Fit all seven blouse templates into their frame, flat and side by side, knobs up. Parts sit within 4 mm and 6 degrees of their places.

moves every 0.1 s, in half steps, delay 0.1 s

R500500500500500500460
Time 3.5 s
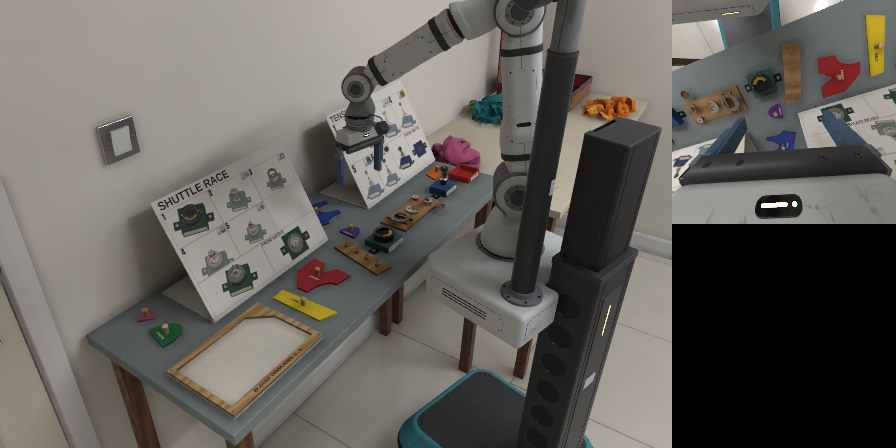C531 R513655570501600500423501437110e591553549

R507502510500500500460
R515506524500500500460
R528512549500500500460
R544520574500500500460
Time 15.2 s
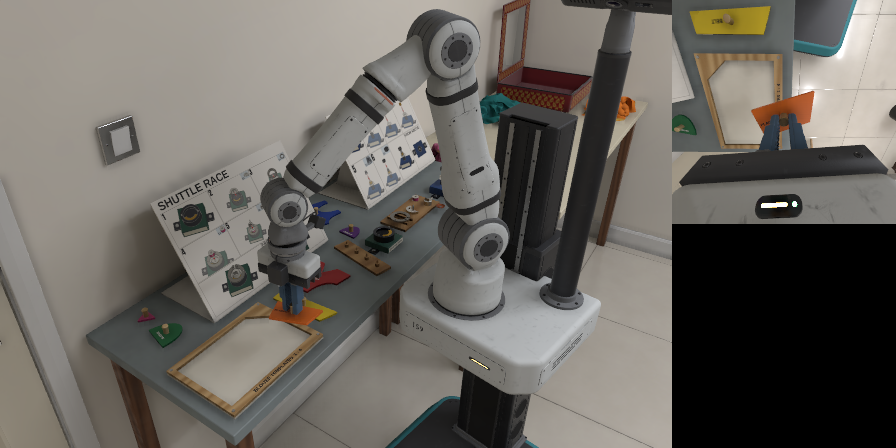C531 R475672464500600500585500448013e543555488

hold
hold
hold
hold
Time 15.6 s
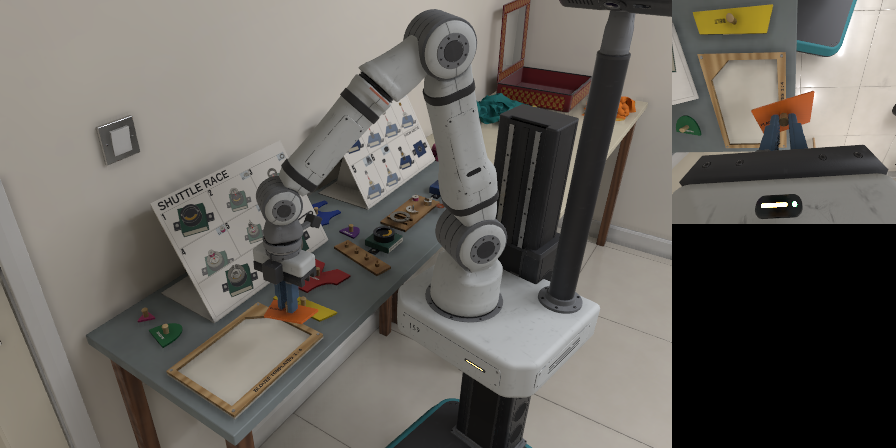C531 R473672466500600500584500445013e541555487

hold
hold
hold
hold
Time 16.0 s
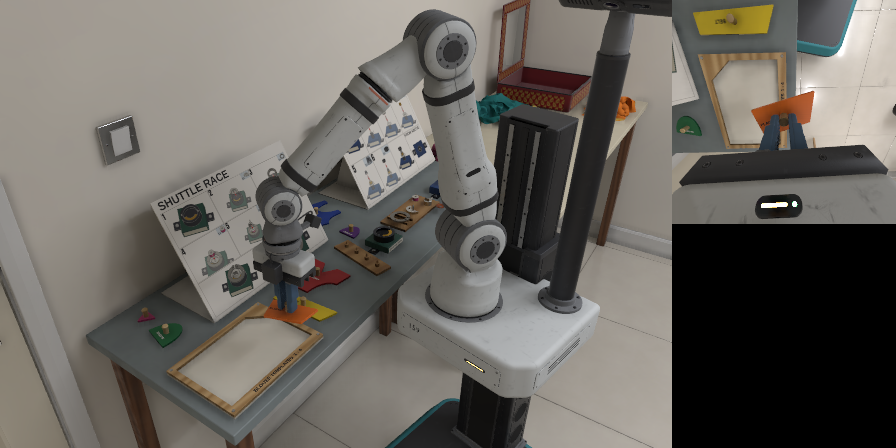C531 R473672466500600500584500445013e541555487

R489506494500492500500 B500500500
R476512486500482500500
R459522472500462500500
R450530466501442502500
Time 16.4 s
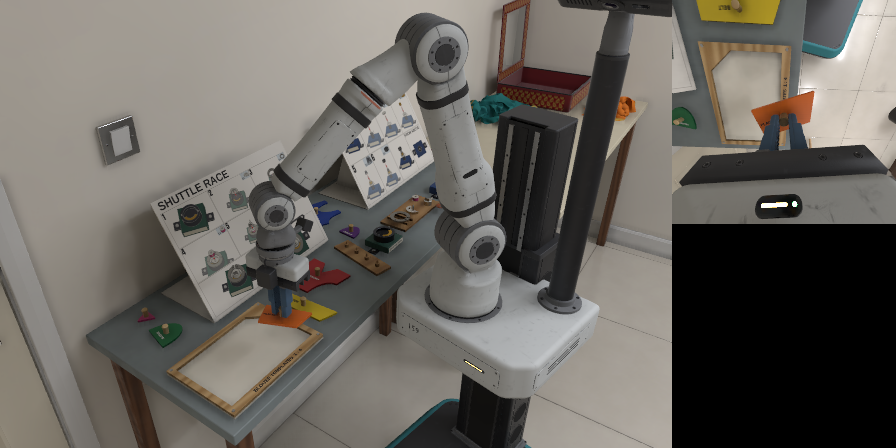C531 R469674463500600500589500454013e538556486

R442536464501428502500
R440540463500420500500
R442542463500416500500
R445544465499416503500
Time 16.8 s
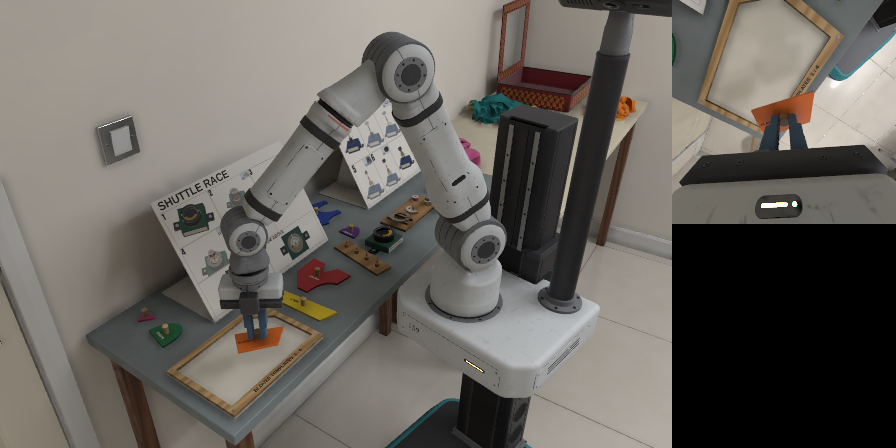C531 R457682456501600500600499507013e524562480

R454548470499426503500
R463554477499440503500
R479550487501460502500
R494540496500478500500
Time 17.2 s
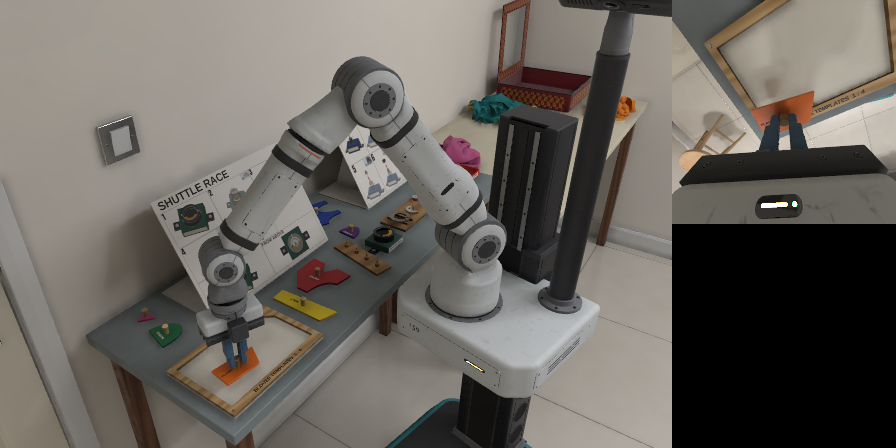C531 R448693450500600500584500555013e511570474

R500526500
R503516501
R501508502
hold
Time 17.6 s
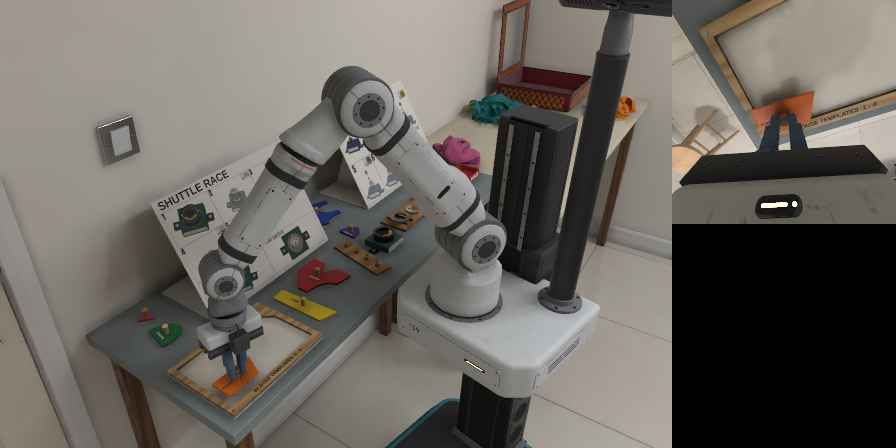C531 R447699449500600500580500560013e507573473

hold
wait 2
R503500497502500499500
R503504492504498498500
R501510493
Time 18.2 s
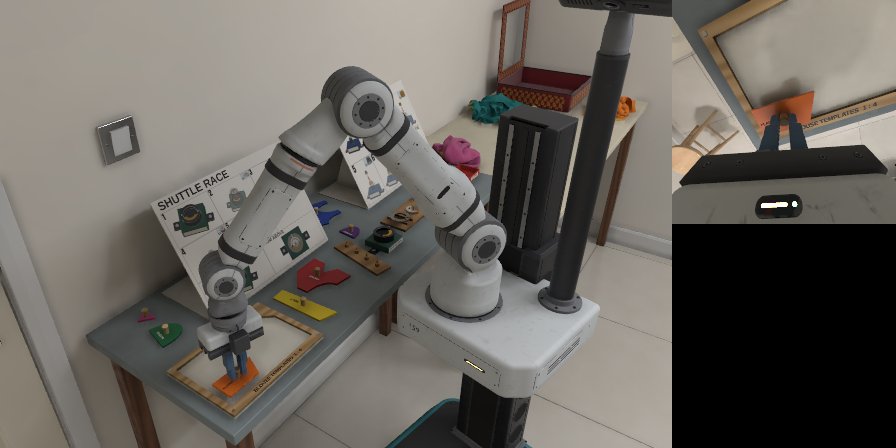C531 R447699449500600500580500560013e507574472

R501514497
R502514499
R502510499
R500508500
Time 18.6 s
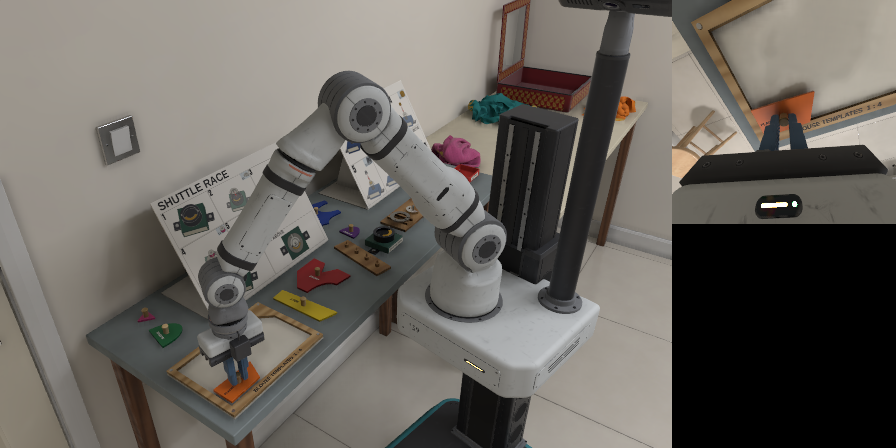C531 R448701448501600501580499560013e505575471

R500508500
R501506497
R500504496
hold
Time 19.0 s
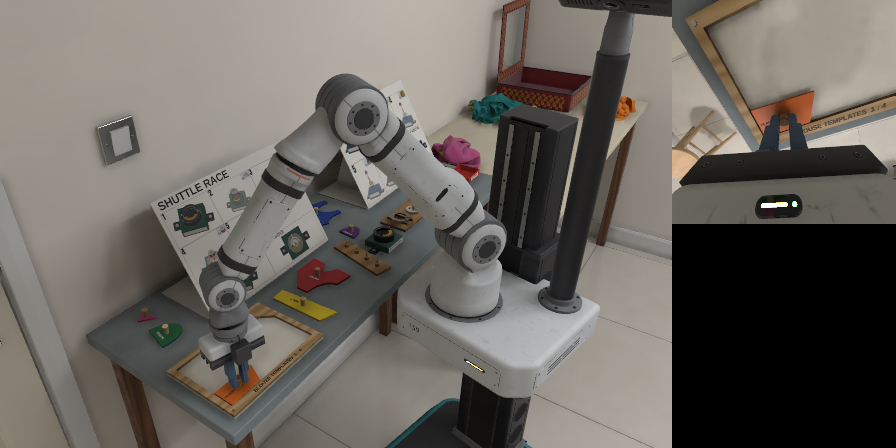C531 R448703448501600501580499560013e505576471

hold
hold
R500500500500500500515
hold
hold
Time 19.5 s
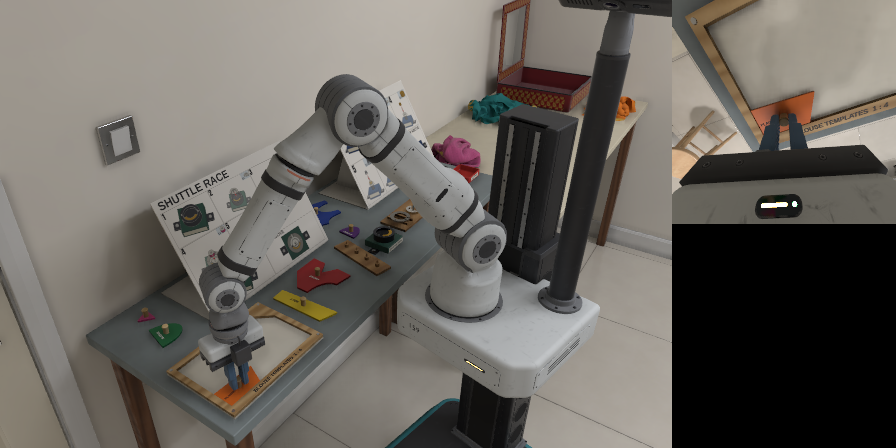C531 R448703448501600501580499560016e504576470

hold
hold
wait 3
R500482500
R502464504500502500500
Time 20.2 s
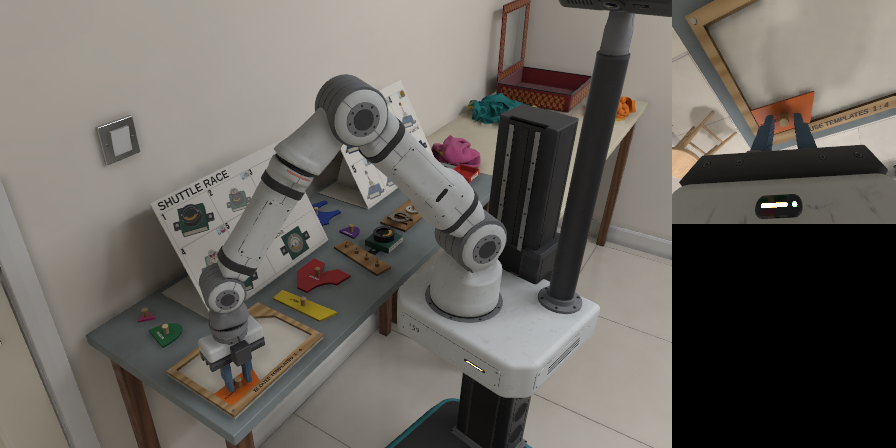C531 R448703448501600501580499560028e504576470

R507442516500506500500
R517434534500510500508
R531450565500518500500
R544476594500524500500
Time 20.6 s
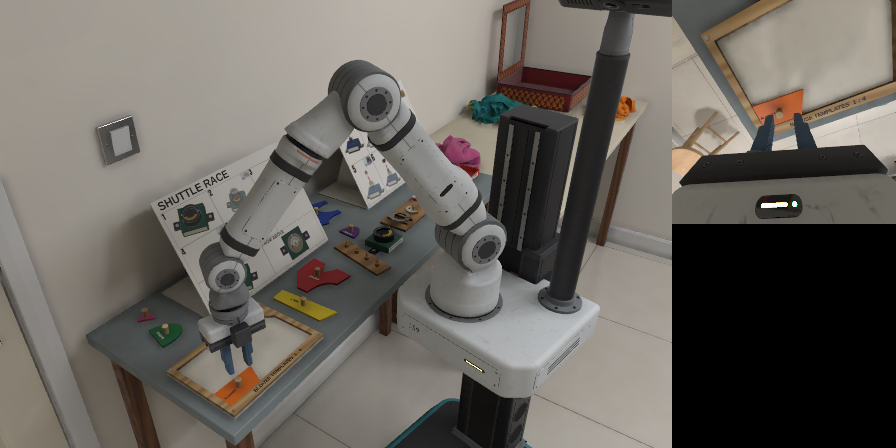C531 R449693451500600501582499557028e511570474

R548492608500528500500
R548498608500530500500
R549502605500532500500
R550504607500532500500
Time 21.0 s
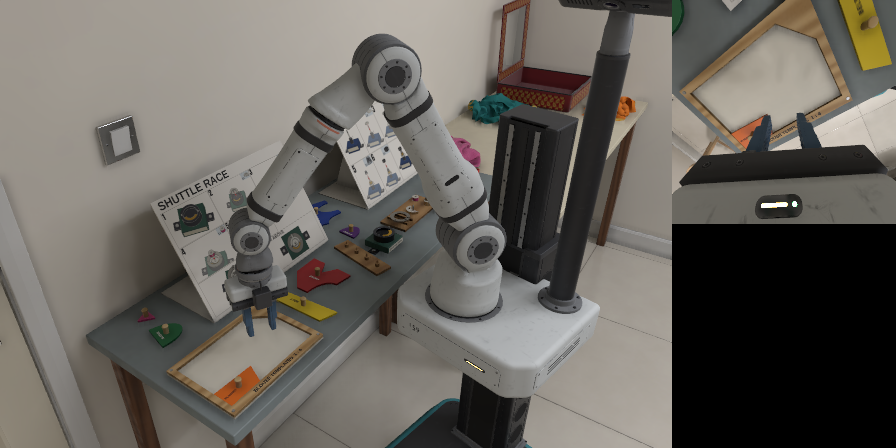C531 R459690473500600500592500540036e520563485

R548506608500530500500
R547508606500528500500
R544510599502524499500
R540512585502520499500
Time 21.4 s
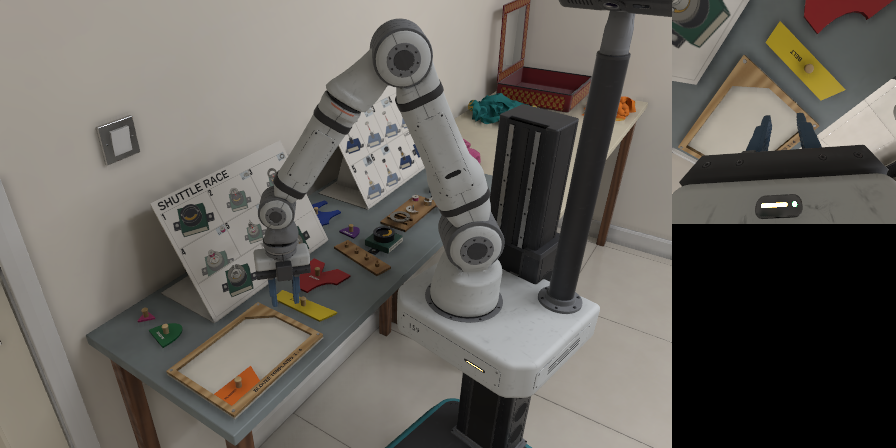C531 R470691495500600499598500518036e527560495

R528514562503512501500
R519516542502506499500
R509516520502504499500
R502514505
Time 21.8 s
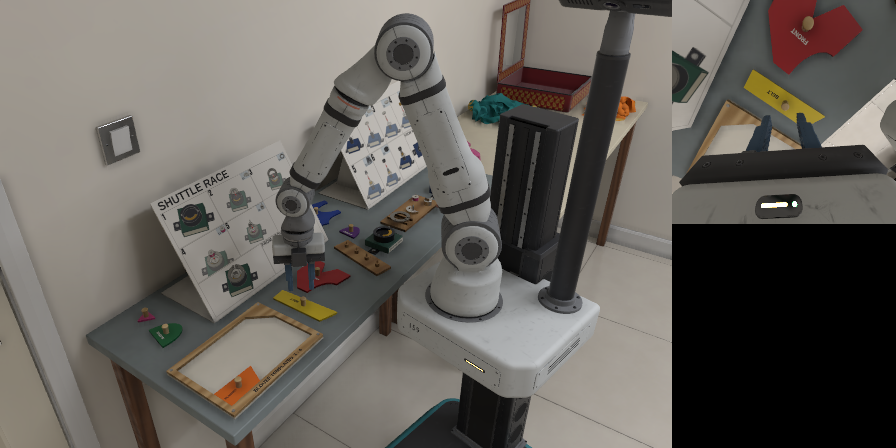C531 R476694510500600500600500507036e528559501

R500508500
hold
hold
hold
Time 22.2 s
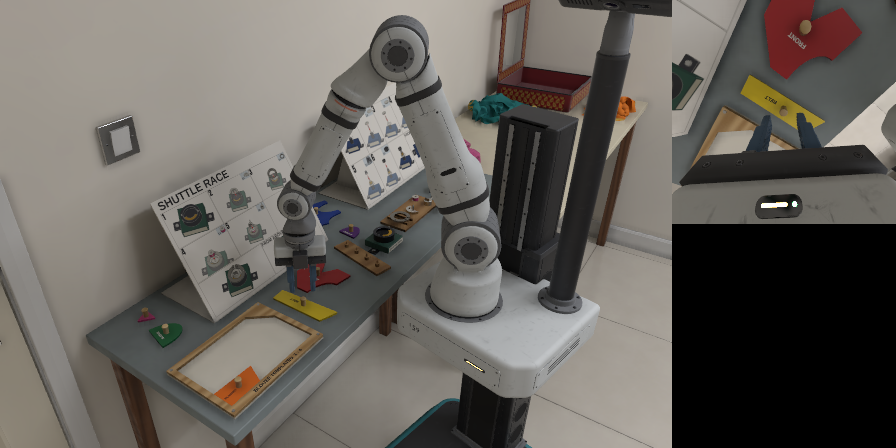C531 R477696510500600500600500506036e527560501

hold
R499512498
R498524496
R498534496
R499538498500500500492
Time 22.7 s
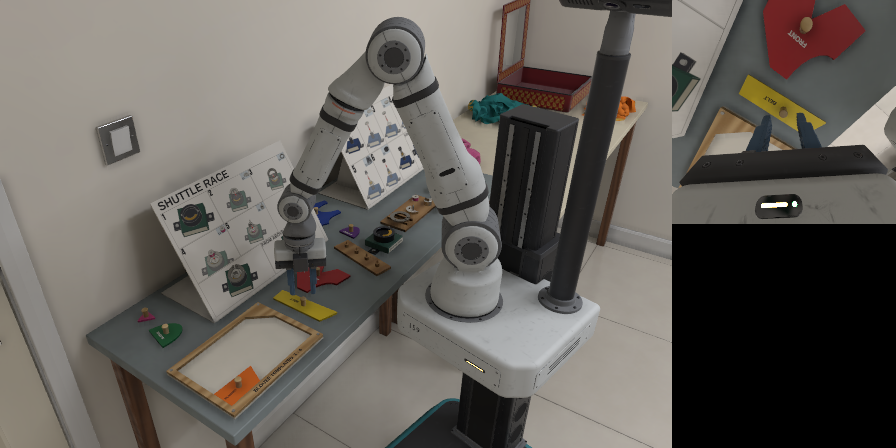C531 R477698510500600500600500506036e524561502

R502530499
R500518500
hold
hold
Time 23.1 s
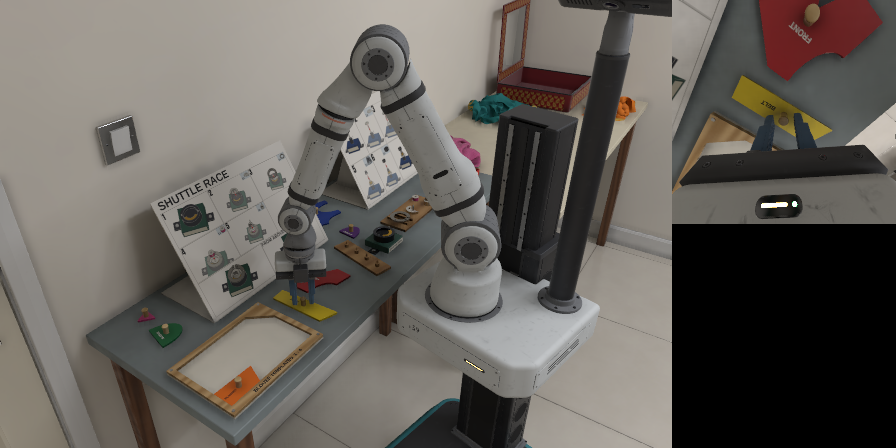C531 R476705510500600500600500506028e518564502

R500500500500500500480
hold
hold
hold
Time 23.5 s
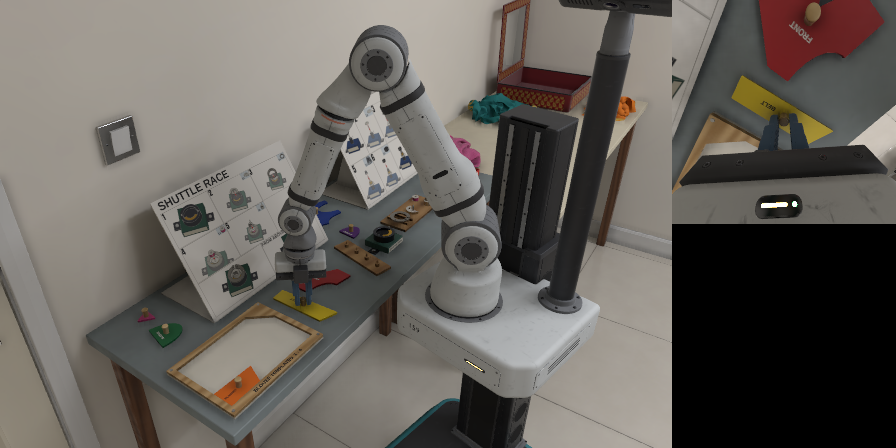C531 R476705510500600500600500506014e518564503

hold
hold
R500484500500502500500
R499468498498508501500
R498448490498526501500
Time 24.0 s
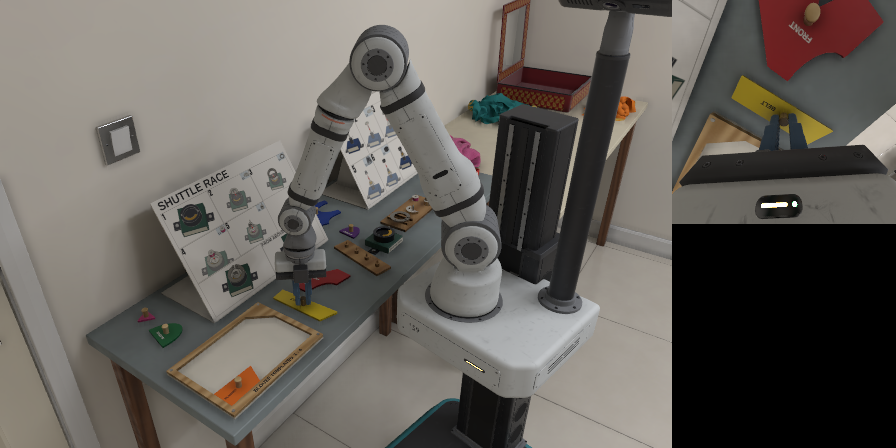C531 R476704510500600500600500506013e519564502

R495438478500544500500
R487446457500560500500
R483464438499572498500
R481480428497578499500
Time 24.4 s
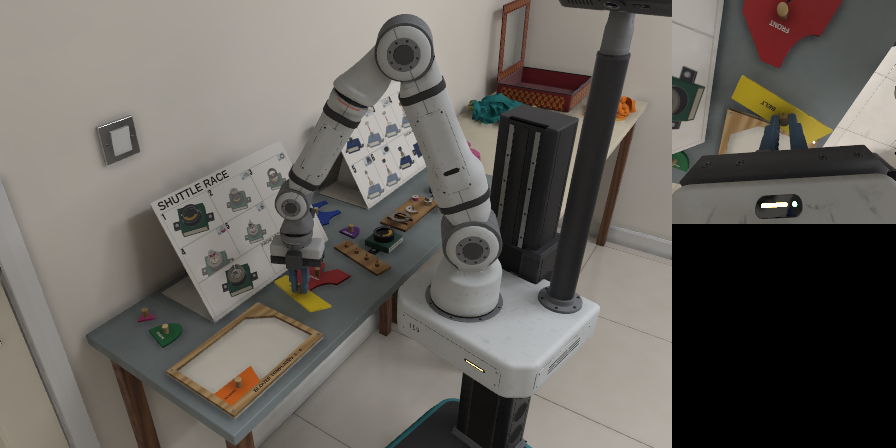C531 R475692505499600500597501476013e529559499

R481490428497582499500
R481496428498584501500
R481500428498582501500
R480504426497580499500
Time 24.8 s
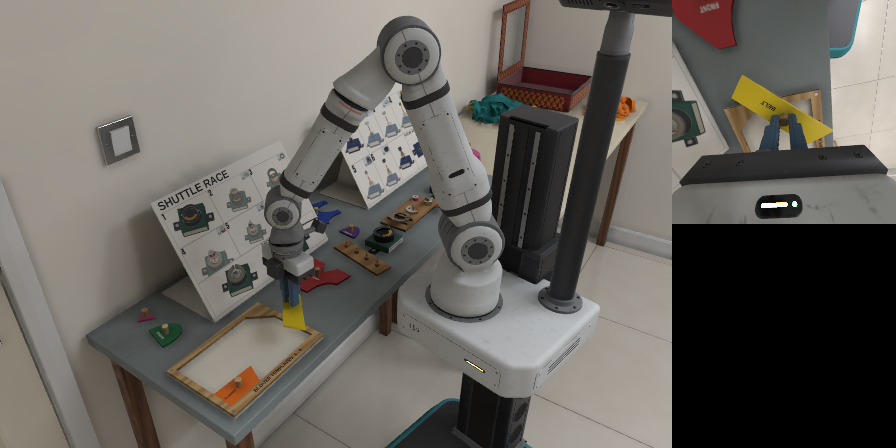C531 R471689489500600500566500425013e529559493

R481508428497576499500
R483522438500566500500
R487534451500552500500
R494538472498534501500
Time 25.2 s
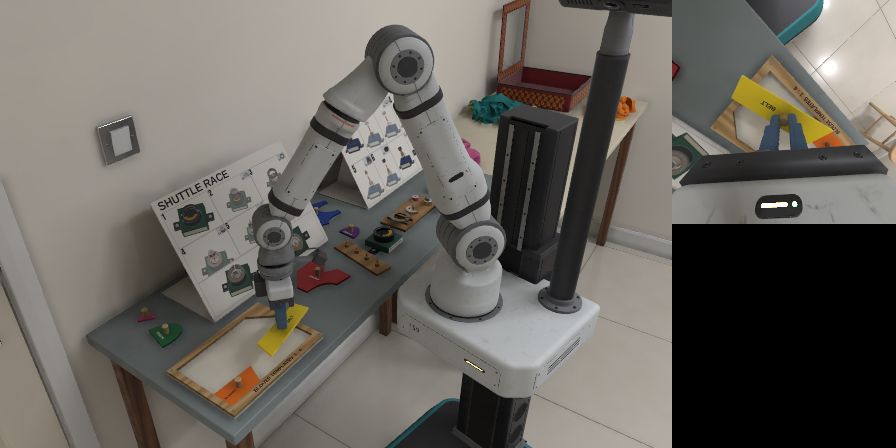C531 R467692474500600501517501401013e524561486

R499534492498516501500
R501524502498506501500
R501514502
hold
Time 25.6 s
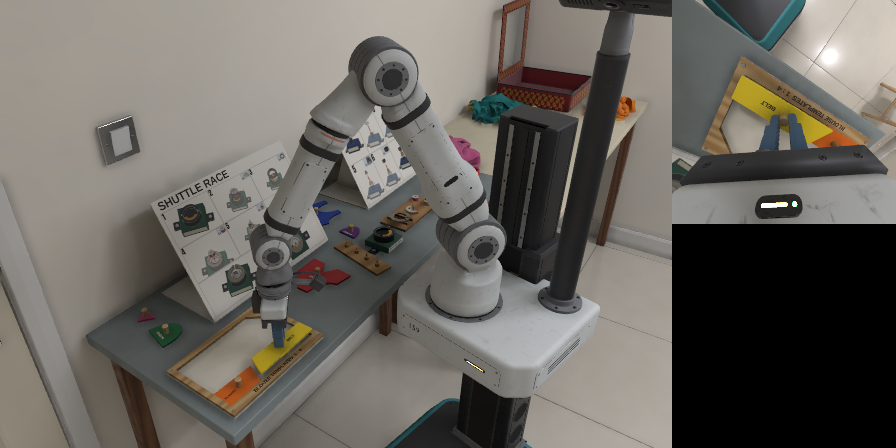C531 R466699471500600500501500400013e518565483

R500500500
hold
hold
hold
R497502503504500498500
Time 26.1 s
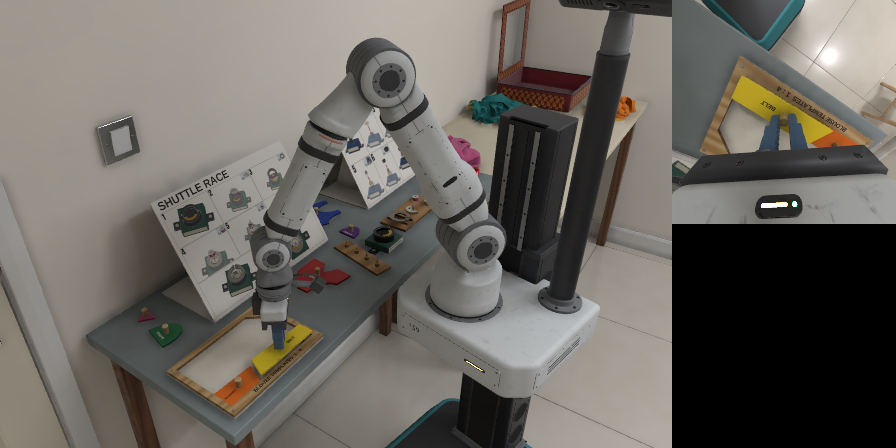C531 R466700471500600500501500400013e517565483

R495504504505498498500
R495508502
R498510501
R500510500
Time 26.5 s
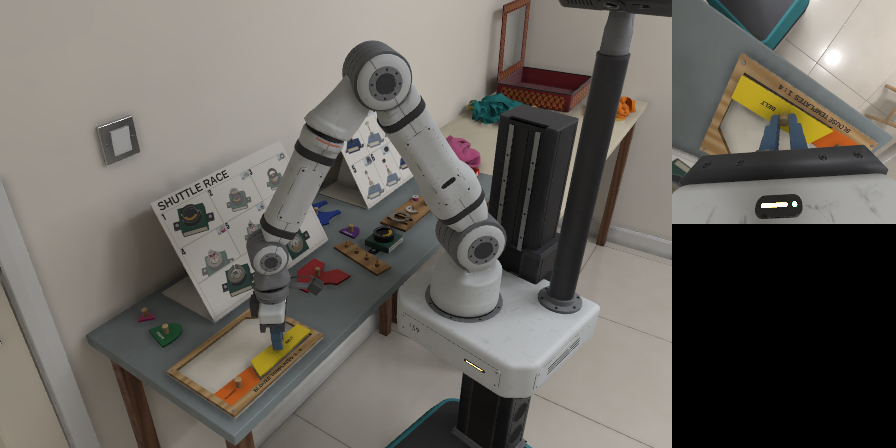C531 R465701471501600502502502400013e515566483

R500508500
R500508500
R501508502
R503506501
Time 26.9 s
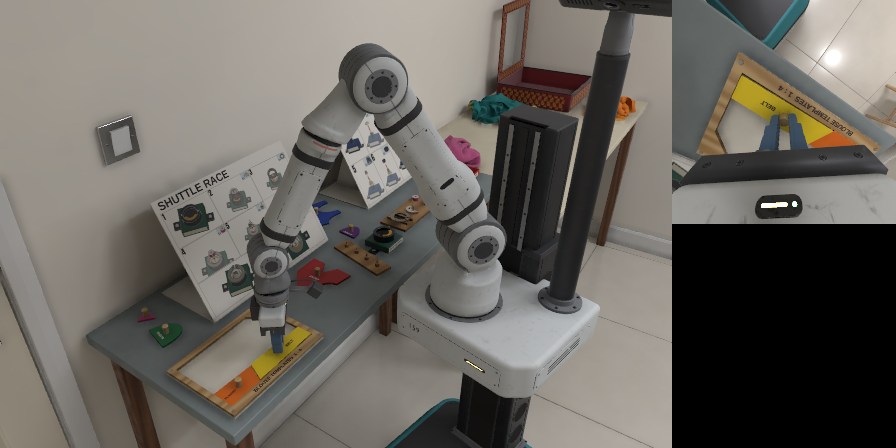C531 R465703471501600502502502400013e514567482

R504504500500502500500
hold
hold
hold
R500500500
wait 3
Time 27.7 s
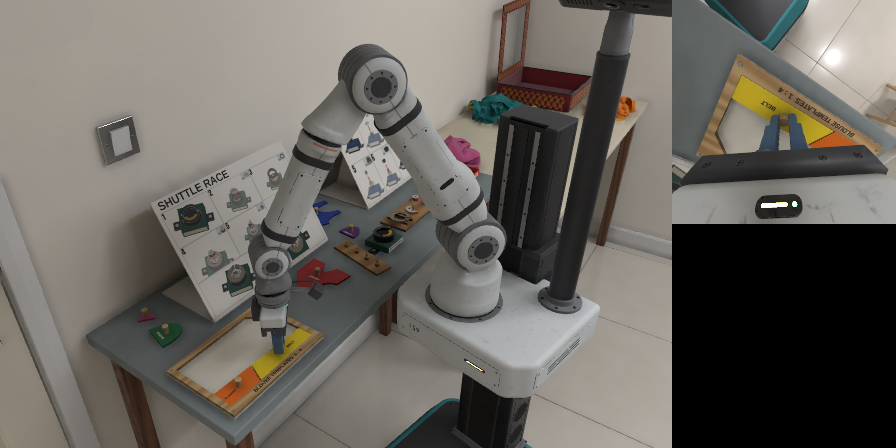C531 R466704471501600502501502400013e514567482

R500500500500500500515
hold
hold
hold
hold
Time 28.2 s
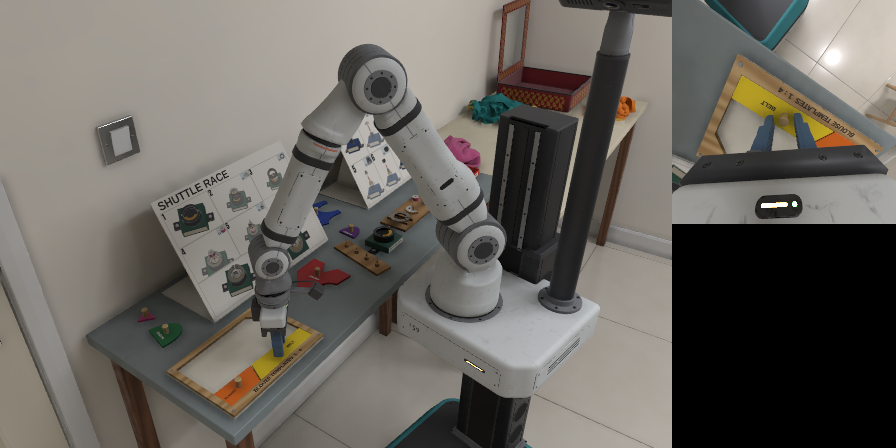C531 R466704471501600502501502400028e513567482

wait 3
R500480500
R502460504500500500508
R507438521
R511426545500504500500
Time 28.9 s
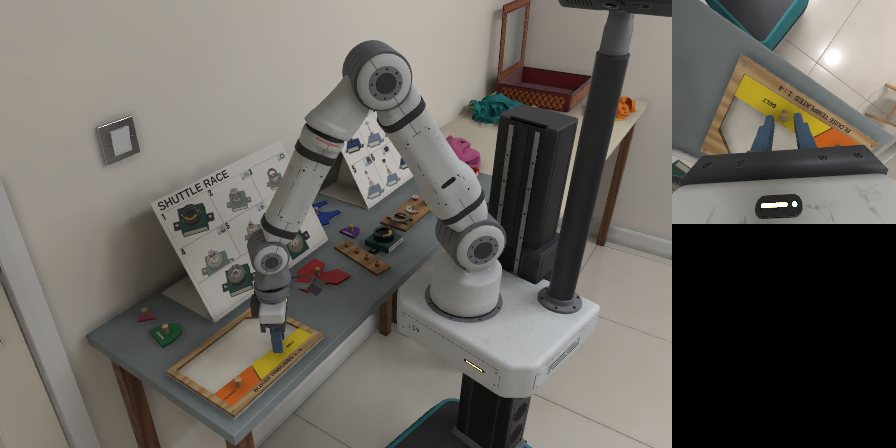C531 R466699472501600502501502400028e517565483

R520434579500506500500
R530454607500506500500
R533468619500508500500
R532472621500510500500
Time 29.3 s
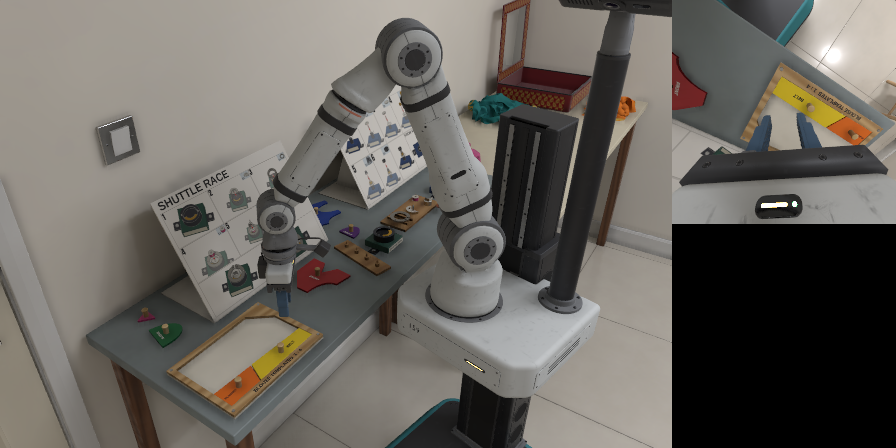C531 R470686487500600501497501400036e530558492

R532474621500510500500
R533476623502510499500
R533476623502510499500
R533476623502510499500
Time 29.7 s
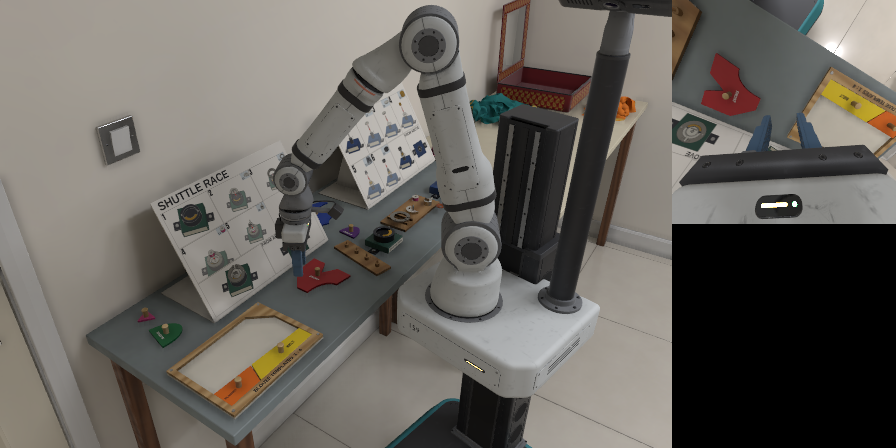C531 R477680513500600500490500401036e540556500

R533476623502510499500
R533478623502512499500
R531478624502512499500
R528478626502512499500
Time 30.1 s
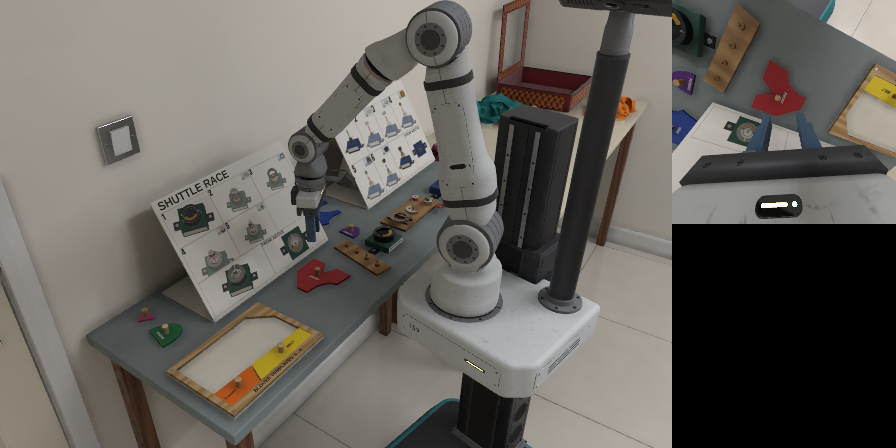C531 R484675539500600500482500402036e544555506

R523478625502512499500
R517478626502512499500
R511478627502512499500
R503480628502512499500
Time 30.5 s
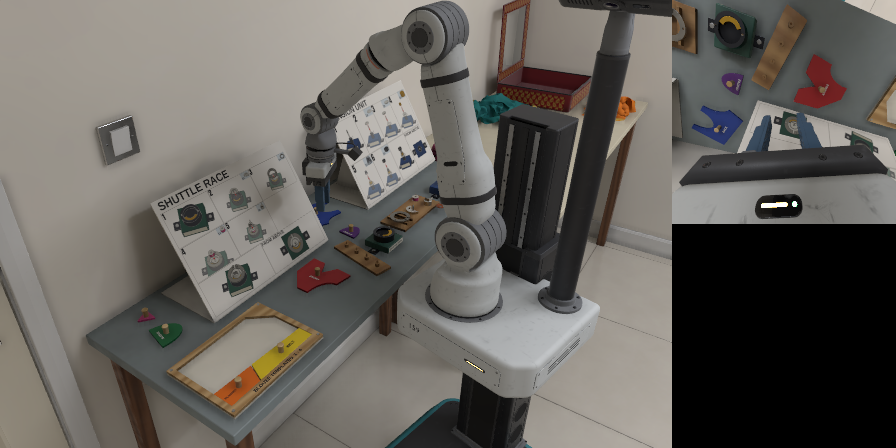C531 R489670565500600500473500404036e543557515

R492480629502510499500
R482484626500510500500
R472498624501510502500
R468516619503510501500
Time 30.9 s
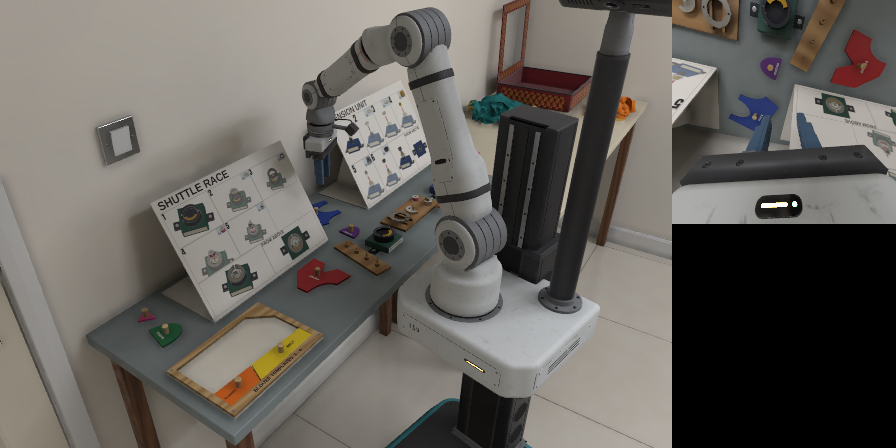C531 R488665592500600500466500406036e538562529

R472554598502510499500
R478588573500508500500
R486606546500506500500
R492604521503506501500
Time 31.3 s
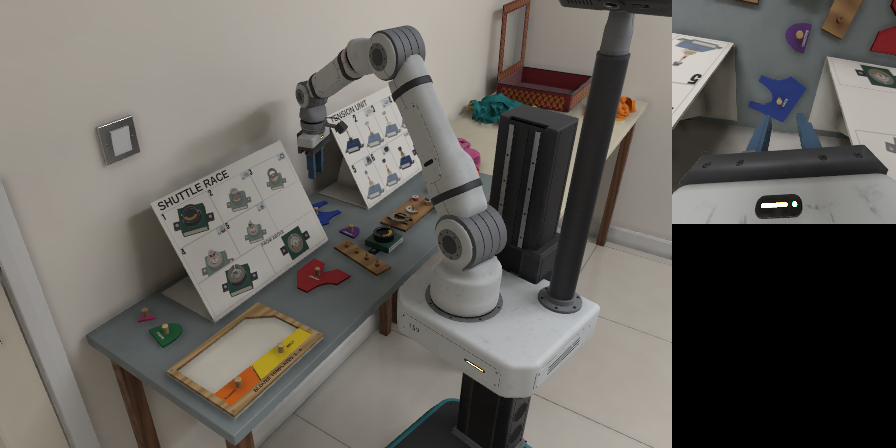C531 R482675614500600499459499409036e529575547

R495584504503504501500
R499558498
R500536500500502500500
R500522500
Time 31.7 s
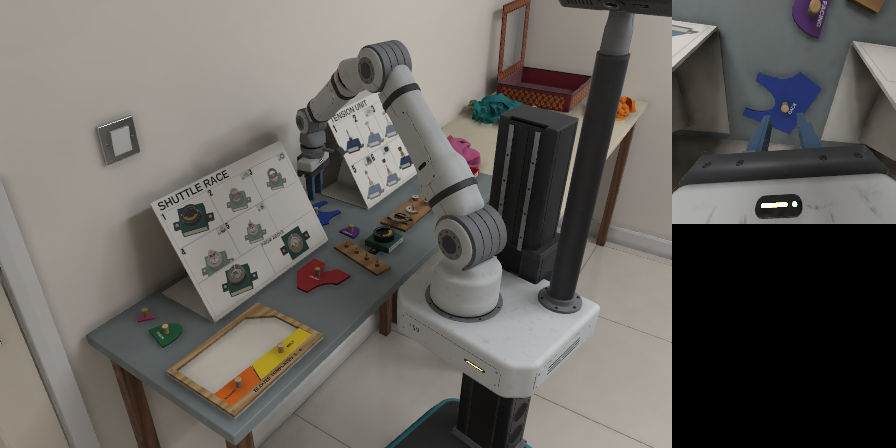C531 R481693617500600500457500410036e524582554

hold
hold
hold
hold
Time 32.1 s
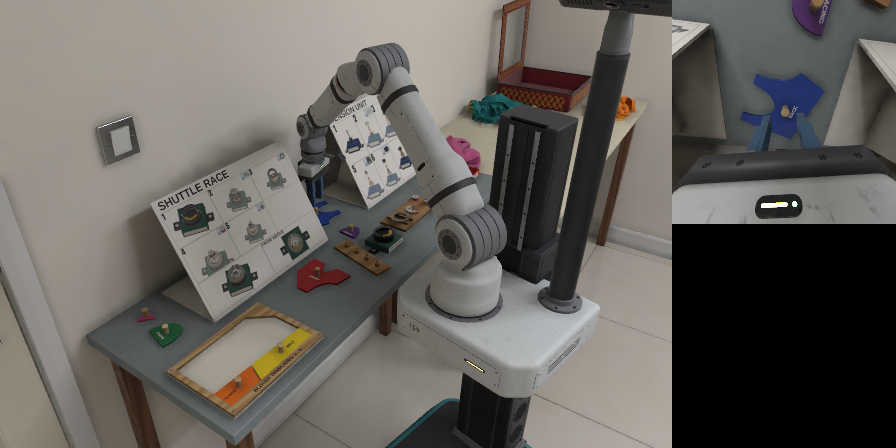C531 R481696617500600500456500410036e523584555

hold
R499510498
R498522496
R498532496
R499534498500500500492
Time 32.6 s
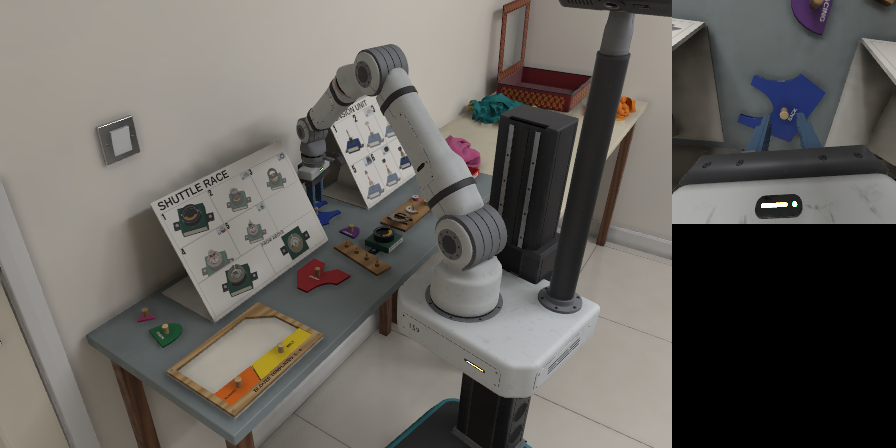C531 R481699616500600500456500410036e523585555

R500528500
R500516500
hold
hold
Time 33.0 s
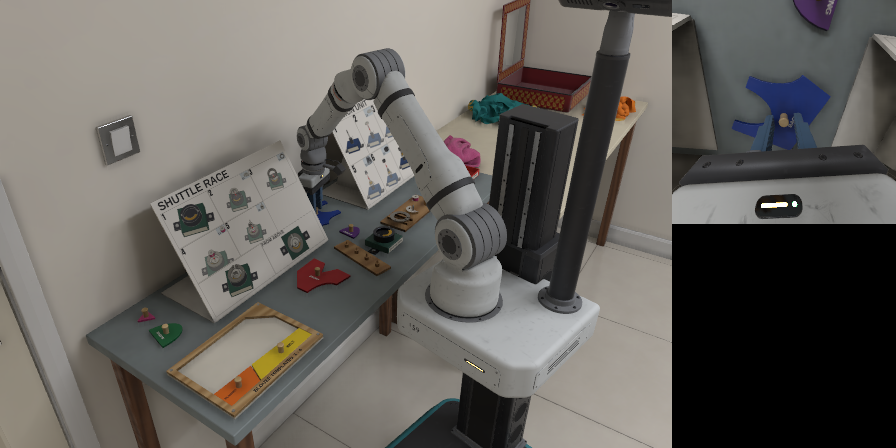C531 R481704616500600500456500410028e521587557

R500500500500500500480
hold
hold
hold
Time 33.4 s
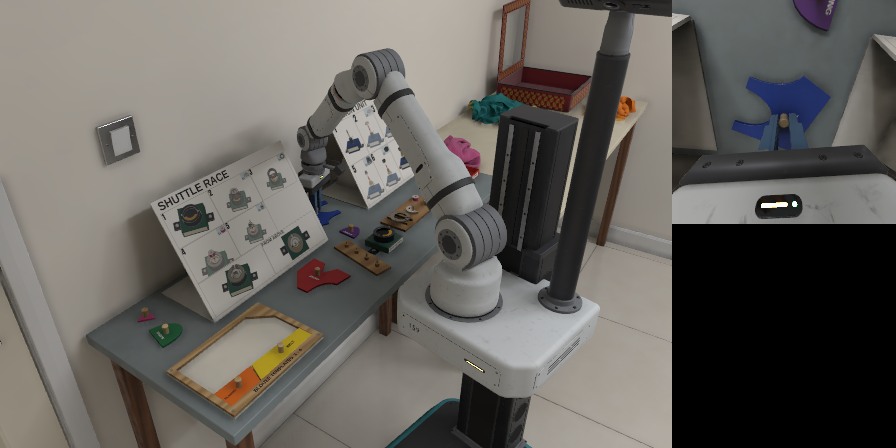C531 R481704616500600500456500410013e521587557

hold
hold
R500478500
R500452500
R500420500
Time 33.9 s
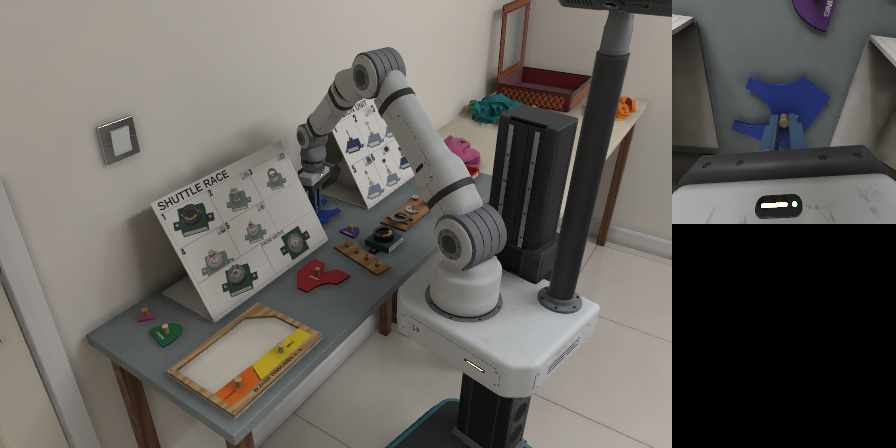C531 R481701616500600500456500410013e522586557

R500394500
R498376501
R500372500
R498372501
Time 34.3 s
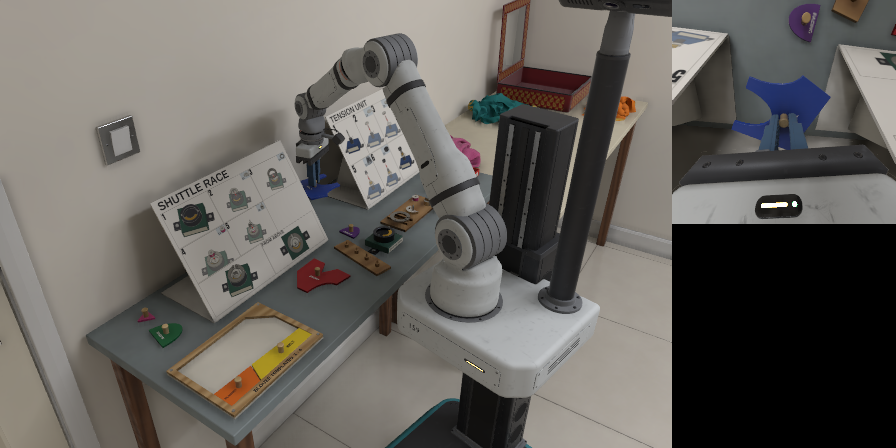C531 R481678616500600500456500410013e527578550

R499372498
R500372491
R502374479500498500500
R505384456500496500500
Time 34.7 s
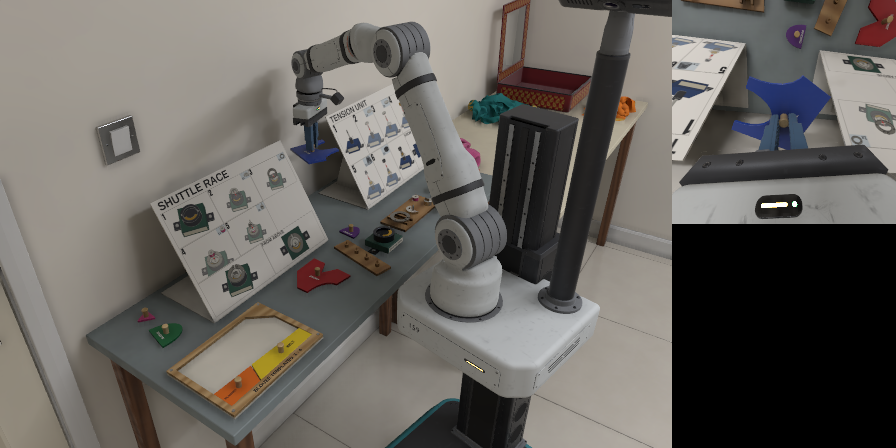C531 R481650615500600500456500410013e532571542

R507402433500494500500
R510444406500484500500
R511486388500474500500
R508518380499468498500
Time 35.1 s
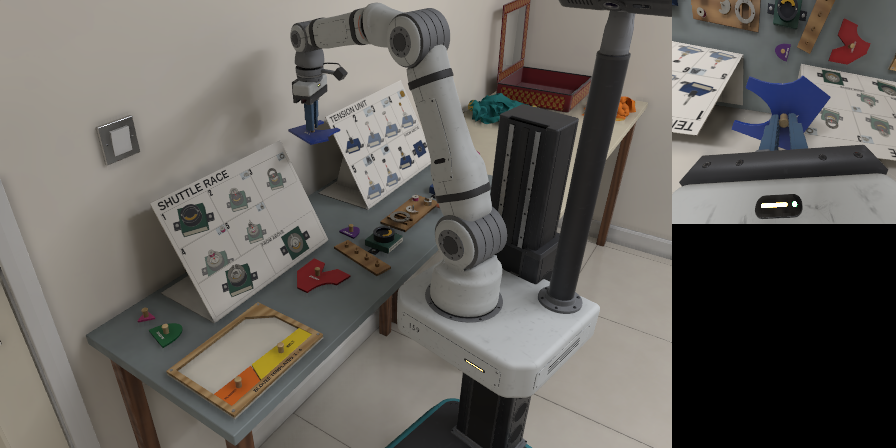C531 R483634598500600501464500407013e538562529

R500532382497466499500
R491538386498462501500
R482538387498460501500
R474538389500456500500
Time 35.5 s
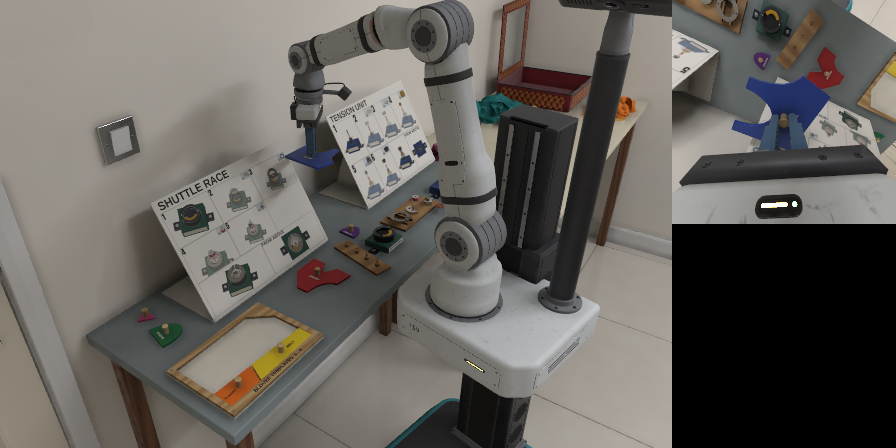C531 R483641573500600500490500400013e546556513

R469538391500454500500
R463536394498454501500
R462536395498454501500
R456536397500452500500
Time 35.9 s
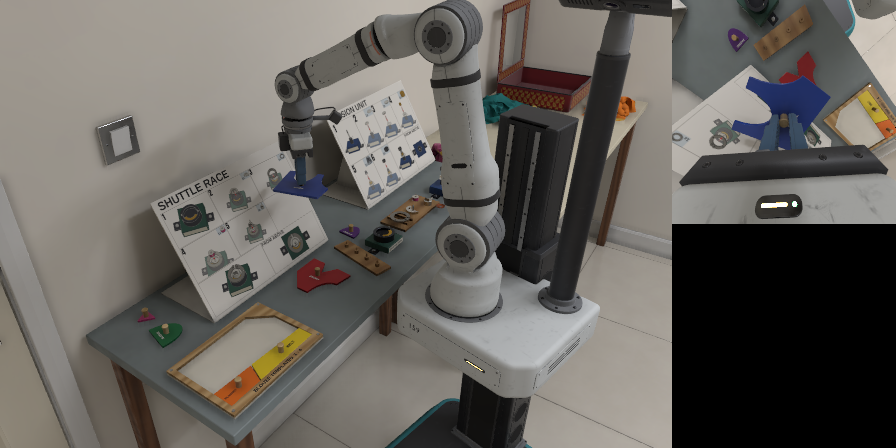C531 R476649550500600500524500403013e548554505

R454536398500450500500
R452538399498450501500
R453538400498450501500
R452538399498452501500
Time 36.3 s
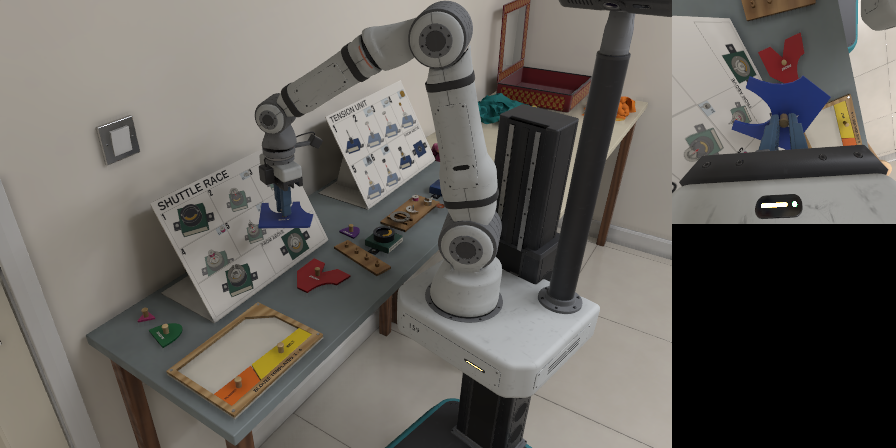C531 R467657528500600501558500419013e544555502

R452538397498452501500
R452538397500454500500
R450538398500454500500
R450538398498456501500
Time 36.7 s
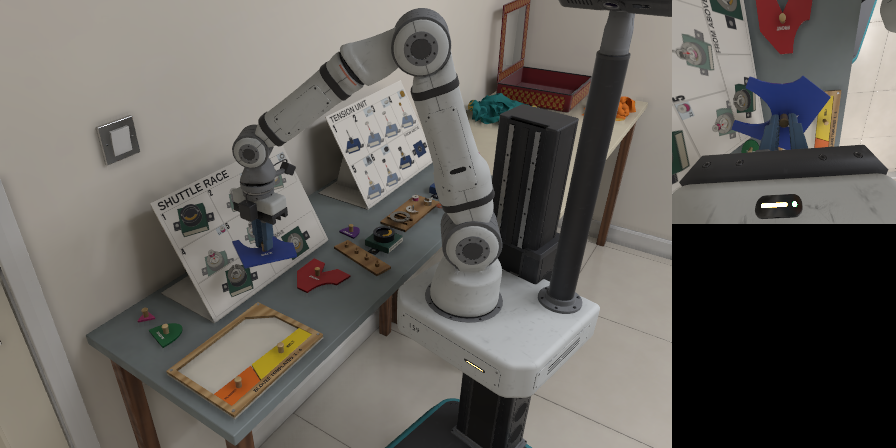C531 R457666506500600501583500444013e535557498

R449538396498458501500
R451542395498462501500
R451546395498464501500
R450554398498468501500
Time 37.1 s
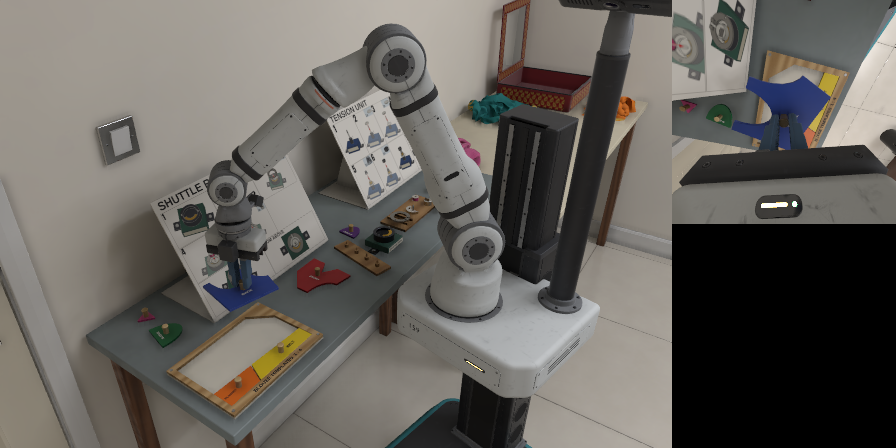C531 R447674483500600500596500472013e523561492

R452562403498472501500
R460574419500482500500
R470580439500492500500
R483572466
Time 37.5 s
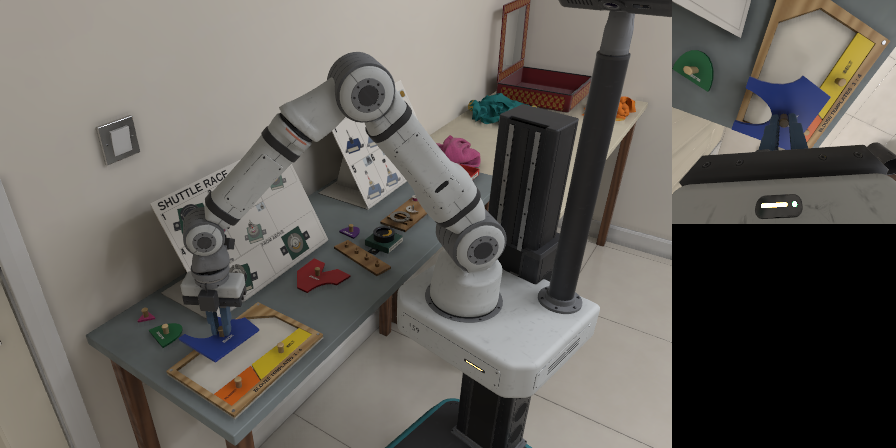C531 R438688464501600501599499489013e509570482

R493558490499500503500
R498538501
R499522503
hold
